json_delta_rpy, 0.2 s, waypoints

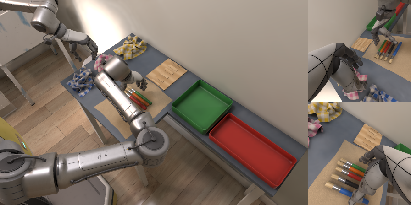R 607 -52 84, -27 10 -96, 96 -3 -27, 104, tips 9 -10 133, 25 111 135, 6 113 135, -11 113 131. L 547 159 201, -6 -10 -99, -86 50 0, 44, tips 14 -21 134, 25 -81 136, 6 -81 136, -11 -81 131. Base. Camera 266 -660 968, 35 44 -83, 72 -69 -7

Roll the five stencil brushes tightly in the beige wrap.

{"right": {"position": {"x": -1.3, "y": 0.0, "z": 1.1}, "rotation": {"roll": 0.0, "pitch": -0.2, "yaw": 0.0}, "thumb": {"thumb_x": -0.1, "thumb_y": 0.2, "thumb_z": 0.6}, "index": {"index_x": 0.2, "index_y": 2.0, "index_z": -0.7}, "middle": {"middle_x": -0.1, "middle_y": 0.0, "middle_z": 0.0}, "ring": {"ring_x": 0.3, "ring_y": 0.4, "ring_z": -0.1}}, "left": {"position": {"x": -1.4, "y": 0.1, "z": 1.0}, "rotation": {"roll": 0.0, "pitch": -0.2, "yaw": 0.0}, "thumb": {"thumb_x": 0.2, "thumb_y": 0.3, "thumb_z": 0.1}, "index": {"index_x": 0.0, "index_y": -0.2, "index_z": 0.0}, "middle": {"middle_x": 0.0, "middle_y": -0.2, "middle_z": 0.1}, "ring": {"ring_x": 0.0, "ring_y": 0.1, "ring_z": 0.0}}, "base": {"forward": -29.7, "left": 0.0, "turn_left": 0.0}}
